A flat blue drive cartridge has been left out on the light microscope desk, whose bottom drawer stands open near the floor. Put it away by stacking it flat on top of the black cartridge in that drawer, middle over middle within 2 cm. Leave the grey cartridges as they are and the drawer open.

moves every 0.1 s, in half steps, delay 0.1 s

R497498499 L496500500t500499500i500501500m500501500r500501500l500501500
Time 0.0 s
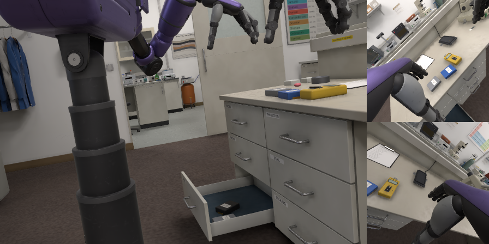C508 R594478491500600500600500495168t526482716i537682718m507683719r478684713l451681680e560406371 L560469610500600500400500505168t526518716i537318718m507317719r478316713l451319680e453474668

L504504495500500500500t500491501i500509501m500509500r500509500l500506504e503466517
L512512488t500488501i500514501m500512500r500512500l500508504e501454522
L526522478503498501500t500484501i500514500m500512500r500512500
L540534470505498497500t500487500i500512500m500512500r500512500
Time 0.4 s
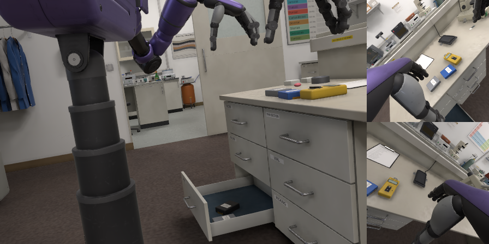C508 R594478491500600500600500495168t526482716i537682718m507683719r478684713l451681680e560406371 L562471608499600501400499504153t527508717i537330720m507327719r478326713l451326683e452471670

L549542465505498497500t500487500i500512500m500512500r500512500l500501501
L550544462504498495500t500487500i500513500m500512500r500512500l500502501
L550540462t500486500i500512500m500512500r500512500l500504502e542450513
L544536468499498491500t500488500i500511500m500512500r500512500l501507503e540478502
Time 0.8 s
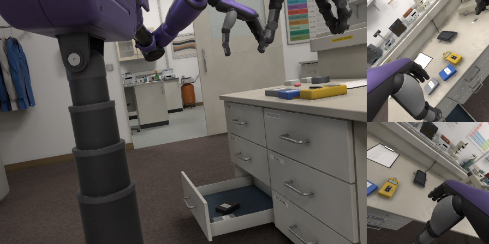C508 R594478491500600500600500495168t526482716i537682718m507683719r478684713l451681680e560406371 L573480601496600507400496502121t527491718i537346719m507342719r478341713l451329685e459455675

L538532473498498489500t500497500i500505500m500512500r500511500l501504502e541508490
L535528473498498489500t500498500i500504500m500505500r500505500l500505502e548550475
L537530469498500492500t500501500i500501500m500499500r500504500l500507503
L546540464500500493500t500492500i500505500m500499500l500515504
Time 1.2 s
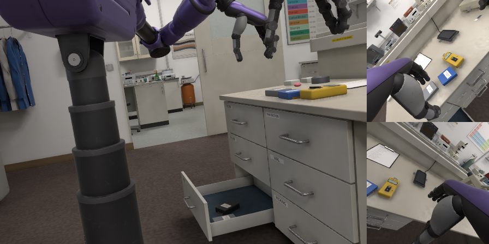C508 R594478491500600500600500495168t526482716i537682718m507683719r478684713l451681680e560406371 L582488595498600509400498500104t527484718i537354719m507354719r478353713l452336688e468452675

L553546460501498495500t500498500i500501500m500502500
L560552451502498496500t500493500i500504500m500504500l500509501
L565554448504498495500t500502500i500499500
L568560446506498494500i500499500m500501500
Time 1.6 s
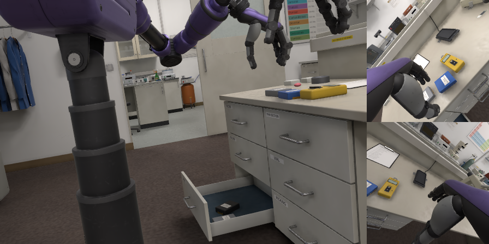C508 R594478491500600500600500495168t526482716i537682718m507683719r478684713l451681680e560406371 L594498587497599512400497498096t527478718i537357719m507355719r478355713l452350691e483466666

L567560447506498494500
L561558453504500495500
L550554462503500494500
L532544475501500495500
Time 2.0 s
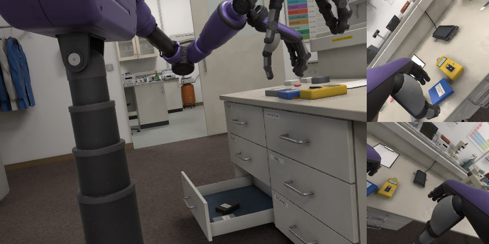C508 R594478491500600500600500495168t526482716i537682718m507683719r478684713l451681680e560406371 L608511577496599517400497496099t527481718i537356719m507355719r478355713l452350691e498479651

L514534485501500495500
L504518495
L499506498
hold
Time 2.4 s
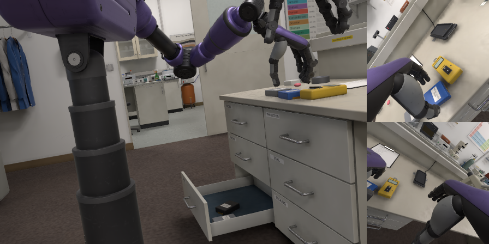C508 R594478491500600500600500495168t526482716i537682718m507683719r478684713l451681680e560406371 L611518574497598518400498495099t527481718i537356719m507355719r478355713l452350691e501484646

hold
hold
hold
hold
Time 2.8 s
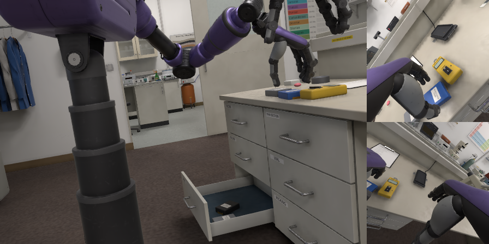C508 R594478491500600500600500495168t526482716i537682718m507683719r478684713l451681680e560406371 L611518574499598518400499495099t527481718i537356719m507355719r478355713l452350691e500484647

L497496499
hold
hold
hold
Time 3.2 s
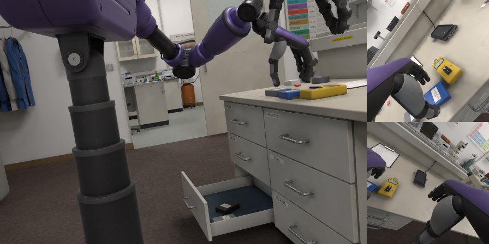C508 R594478491500600500600500495168t526482716i537682718m507683719r478684713l451681680e560406371 L611518574499598518400500495099t527481718i537356719m507355719r478355713l452350691e500484647

L497508502
L496520500
L497536499
L497544499
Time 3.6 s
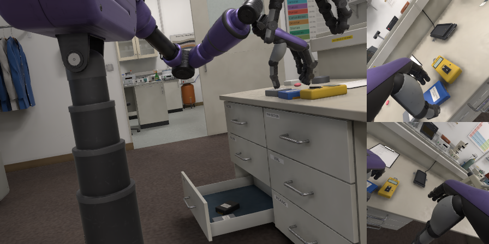C508 R594478491500600500600500495168t526482716i537682718m507683719r478684713l451681680e560406371 L611520574499598518400499495099t527481718i537356719m507355719r478355713l452350691e499484647

L497542499
L498532501
L497524499
L496518500
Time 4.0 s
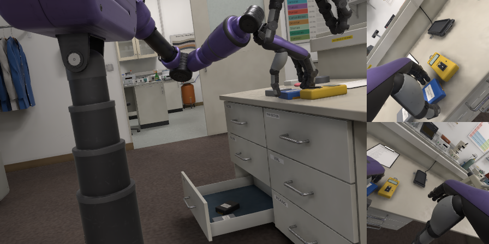C508 R594478491500600500600500495168t526482716i537682718m507683719r478684713l451681680e560406371 L611529574498598518400499495099t527481718i537356719m507355719r478355713l452350691e496487646

L498508501
hold
hold
Li501498500
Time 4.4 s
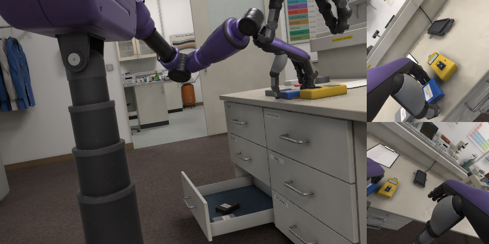C508 R594478491500600500600500495168t526482716i537682718m507683719r478684713l451681680e560406371 L611530574500598518400500496099t527481718i536357719m507355719r478355713l452350691e494488647

Lt500496500i500504500m500504500r500504500l500504500
Lt500495500i500505500m500505500r500505500
Lm500505500r500505500l500504500
L496502500t500496500i500505500m500505500r500505500l500504500
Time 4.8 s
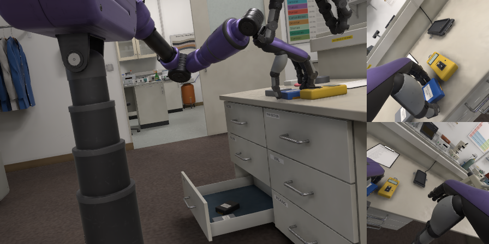C508 R594478491500600500600500495168t526482716i537682718m507683719r478684713l451681680e560406371 L611530574500598518400501495092t527477718i536359719m507359719r478359713l452354691e494488647

Lt499496500i500505500m500505500r500505500l500504500
Lt499496500i500505500m500505500r500505500l500504500
Lt500496500i500505500m500505500r500505500l500504500
Lt500496500i500505500m500505500r500505500l500504500
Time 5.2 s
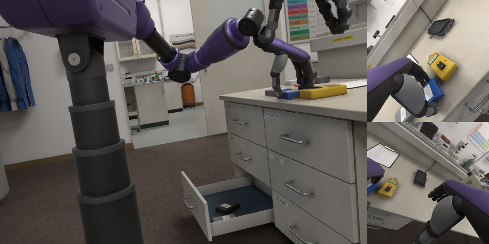C508 R594478491500600500600500495168t526482716i537682718m507683719r478684713l451681680e560406371 L611530574500598518400501495083t526473718i536363719m507365719r478364713l452359691e494488647

Lt500496500i500505500m500505500r500505500l500504500
Lt500496500i501505500m500505500r500505500l500504500
Lt500501500i501505500m499500500r500505500l500505500
Li500505500m500499500r499500500l500505500
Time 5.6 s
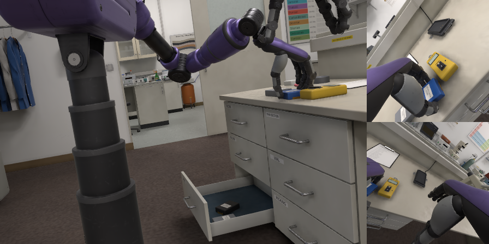C508 R594478491500600500600500495168t526482716i537682718m507683719r478684713l451681680e560406371 L611530574500598518400501495077t526471718i537367719m507370720r478370713l452364691e494488647

Li500505500r500499500l500505500
Li500505500l500505500
Li500505500l500505500
Lt500494499i500502499m500502499r500501500l500501500
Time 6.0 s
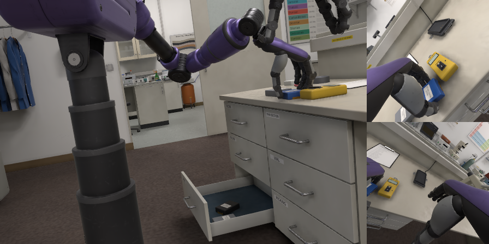C508 R594478491500600500600500495168t526482716i537682718m507683719r478684713l451681680e560406371 L611530574500598518400501495077t526472718i537370720m507368720r478370713l451371691e494488647

Lt501485498i500506499m500504499r500502500
Lt501477497i500510499m500506499r500503499
L496500500t501477497i500512499m500506499r500503499
L496490500t501477497i500514498m500507499r500504499l500501500
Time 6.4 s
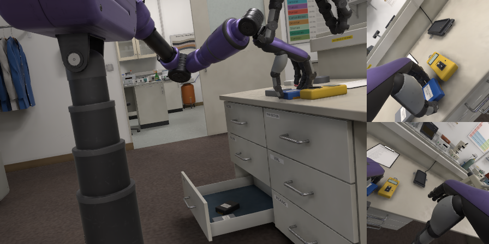C508 R594478491500600500600500495168t526482716i537682718m507683719r478684713l451681680e560406371 L611530574500598518400501495073t527469717i537370720m507370719r478370713l451371691e494488647

L497476502m500508498r500503500
L498454501
L500442500t500477496
L499448498
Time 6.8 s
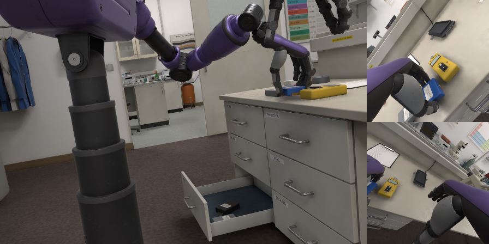C508 R594478491500600500600500495168t526482716i537682718m507683719r478684713l451681680e560406371 L611525574499598517400500496072t527469718i537370720m507370719r478371713l451372691e496487647

L498464501r500504499e529492490
L498480501e521494492
Le516500491
hold
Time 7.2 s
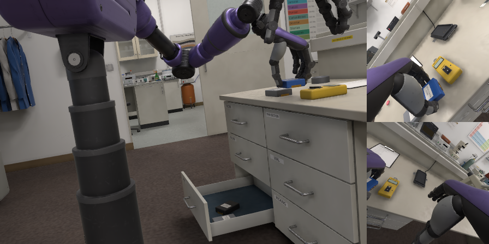C508 R594478491500600500600500495168t526482716i537682718m507683719r478684713l451681680e560406371 L611518574499598518400500496072t527469718i537370720m507370719r478371713l451372691e499484647

hold
L482496506500502500500
L462496511500504500500
L437496518499508498500
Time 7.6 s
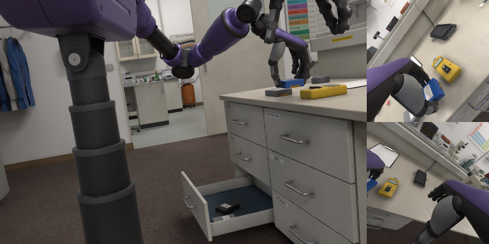C508 R595478491500600500600500495168t526482716i537682718m507683719r478684713l451681680e560406371 L609518575499598518400499497072t527469718i537370720m507370719r478371713l451372691e498483648

L419500524500510500500
L405502532501510502500
L398504536501510502500
L406506534500510504500
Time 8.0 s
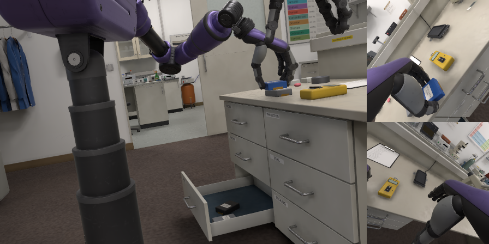C508 R594478491500600500600500495168t526482716i537682718m507683719r478684713l451681680e560406371 L592519580502598517400502505072t527469718i537370720m507370719r478371713l451372691e483476660

L420508533500508504500
L430512531501508506500
L441514530501506506500e467434531
L453512527502504503500t499477496e482446520
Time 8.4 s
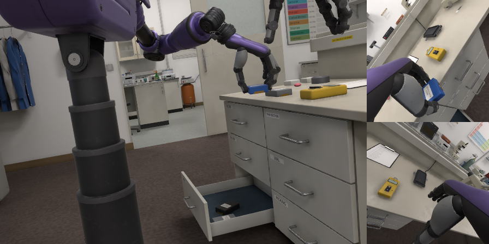C508 R594478491500600500600500495168t526482716i537682718m507683719r478684713l451681680e560406371 L576521585504598517401502513072t527469718i537370720m507370719r478371713l451372691e464457674

L461510525502502503500e487452517
L461512525502502503500
L462508529502504503500
L460510530502504503500
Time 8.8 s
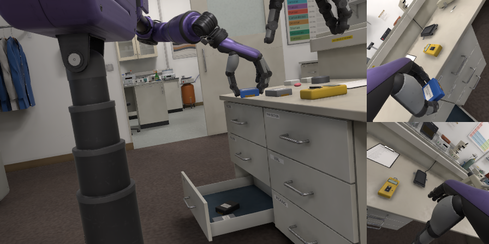C508 R594478491500600500600500495168t526482716i537682718m507683719r478684713l451681680e560406371 L568524589504598517401501516072t527469718i537370720m507370719r478371713l451372691e458435681

L467510526501504502500
Re501512495 L467514524500506500500e508440498
L469516523500506500500e501466497
L470516520500506500500e499486498
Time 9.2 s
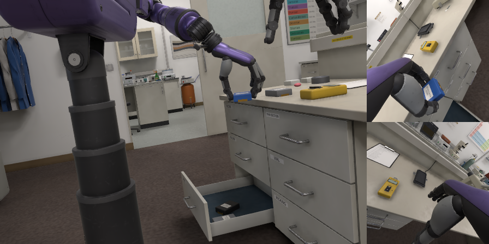C508 R594478491500600500600500495168t526482716i537682718m507683719r478684713l451681680e560406371 L561528593504598518402500521072t527469718i537370720m507370719r478371713l451372691e461405681

L470518520501506502500e497498499
L471520522501506502500e499500498
L459542533501510502500e501490497
L447566547501514502500e499490498
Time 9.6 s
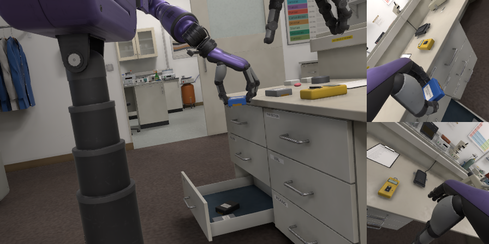C508 R594478491500600500600500495168t526481716i537682718m507683719r478684713l451681680e560407371 L556533597505598517404500526072t527469718i537370720m507370719r478371713l451372691e461393680

L443582557501518502500e497504502
L448588558501518502500e497524506
L456592560501518502500
L463592559501518502500
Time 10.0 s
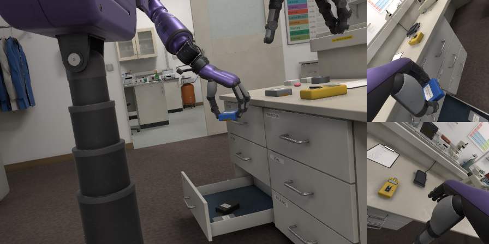C508 R594478491500600500600500495168t526481716i537682718m507683719r478684713l451681680e560406371 L546551608508598516408501540072t527469718i537370720m507370719r478371713l451372691e458390679

L465592560502518503500
L471590561503516501500
L474592562503516501500
L474590559503516501500t498477496r501503499
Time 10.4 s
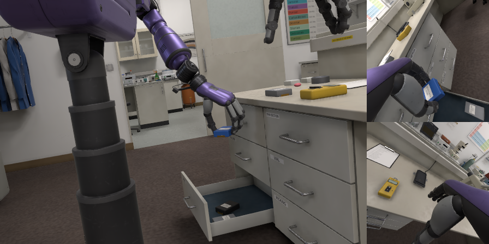C508 R594478491500600500600500495168t526481716i537682718m507683719r478684713l451681680e560406371 L540572620509599514416500554072t527469718i537370720m507370719r478371713l451372691e455400681

L479574552503514501500
L484554540502510499500
L487542533503506498500
L486542531503506498500
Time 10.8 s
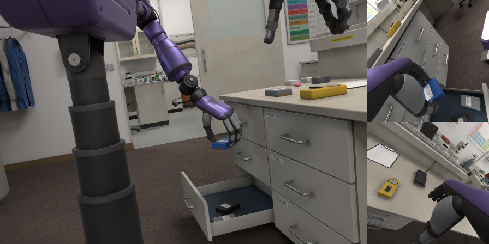C508 R594478491500600500600500495168t526481716i537682718m507683719r478684713l451681680e560406371 L537587628510599513422500563072t526469718i537370720m507370719r479370713l451372691e454412682

L486542531502508499500
L489538529502508499500
L491534528502506499500
L492532530502504499500
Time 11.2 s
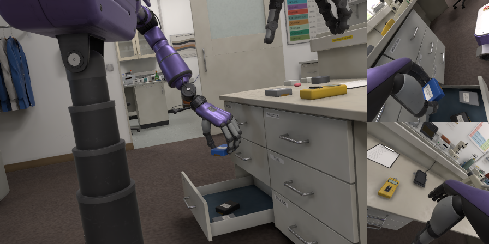C508 R594478491500600500600500495168t526481716i537682718m507683719r478684713l451681680e560406371 L536596632512598513426500567072t526469718i537370720m507370719r479370713l451372691e454419682

L491534528500506500500
L494530522500506500500
L495522519503504501500
L496512509
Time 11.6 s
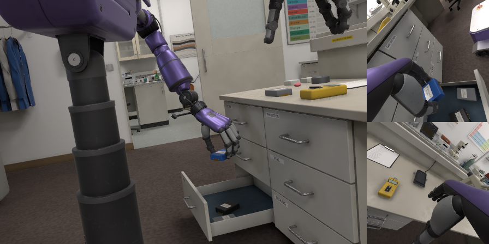C508 R594478491500600500600500495168t526481716i537682718m507683719r478684713l451681680e560406371 L534604637512599512429500571072t526469718i537370720m507370719r479370713l451372691e455425682

L499506505
L499506505502502499500
L497508502t500477496r500503500
L496508505
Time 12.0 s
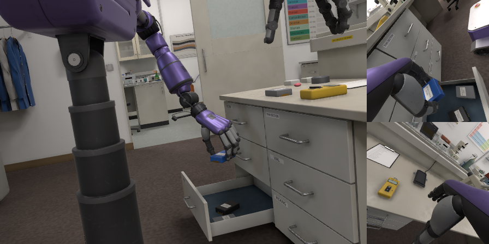C508 R594478491500600500600500495168t526481716i537682718m507683719r478684713l451681680e560406371 L534606639512598512430500572072t526469718i537370720m507370719r479370713l451372691e455426682

R497498499 L494508501500502500500
L497510502
L497510502
L494508501500502500500
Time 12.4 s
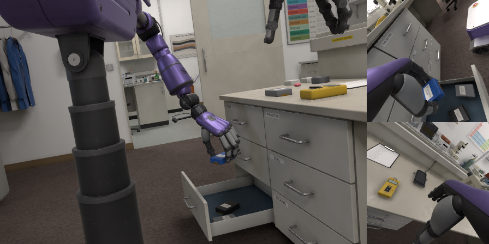C508 R594478491500600500600500495168t526481716i537682718m507683719r478684713l451681680e560406371 L534609640512599512431500572072t526469718i537370720m507370719r478370713l451372691e455428682

L495506503502502499500
L496508505e514516496
L494510501500502500500
L498510504
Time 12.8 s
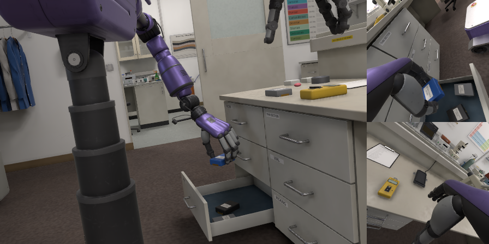C508 R594478491500600500600500495168t526481716i537682718m507683719r478684713l451681680e560406371 L534611641513598512432500573072t526469718i537370720m507370719r478370713l451372691e456430682

L494512501501502502500
L493510500e523516496
L495508503502502499500e527512496
L497512506e534514494
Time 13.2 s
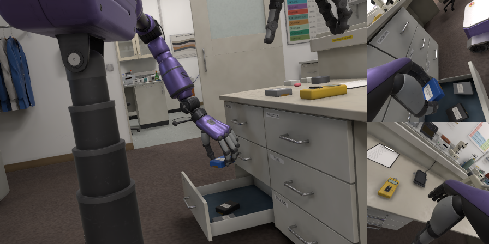C508 R594478491500600500600500495168t526481716i537682718m507683719r478684713l451681680e560406371 L533614642513599512433500574072t526469718i537370720m507370719r478370713l451372691e458432681

L495522512502504499500e537520492
L494532513500506500500t501477496r500504499e545524490
L494532513e549528488
L494530510501504502500e544526488
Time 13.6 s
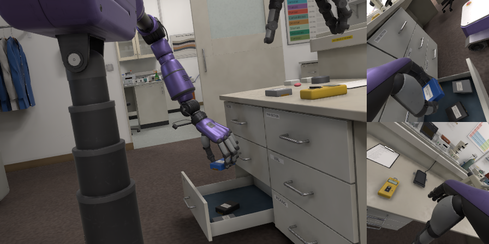C508 R594478491500600500600500495168t526481716i537682718m507683719r478684713l451681680e560406371 L533618644514598511435501576072t526469718i537370720m507370719r478370713l451372691e462434680

L494528510504504502500e540526488
L497530506
L498526504503502501500
L497514502
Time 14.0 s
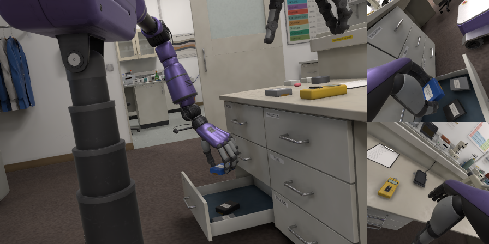C508 R594478491500600500600500495168t526481716i537682718m507683719r478684713l451681680e560406371 L533625646513599511437500577072t527469718i537370720m507370719r478371713l451372691e469438678

hold
hold
L498498497
R497502499 L498502497
